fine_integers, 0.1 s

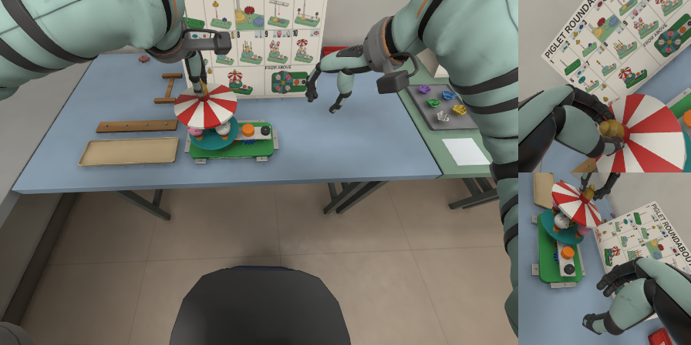R 513 -120 179, 0 0 -100, 71 71 0, 35, tips 12 15 105, 20 63 105, 5 63 105. L 543 128 189, 0 0 -100, -99 -16 0, 23, tips 13 -22 105, 20 -57 106, 5 -57 106. Base. Head 1 46. Camera 214 1 440, 47 1 -88, 2 -100 0
51272,-12027,17935,-12011,-29007,-8,3534,1248,1530,10451,1991,6334,10531,545,6314,10513,54350,12791,18867,23854,-20403,-23,2281,1251,-2153,10493,1959,-5701,10558,519,-5686,10583,0,0,0,166,8032

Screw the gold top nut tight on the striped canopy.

51256,-12058,17934,-12009,-29005,-19,3519,1235,1543,10452,1992,6263,10532,499,6300,10534,54245,12760,18731,20368,-23883,-45,1986,1251,-2053,10493,1959,-5101,10558,601,-5749,10551,-5,-10,1,169,8026
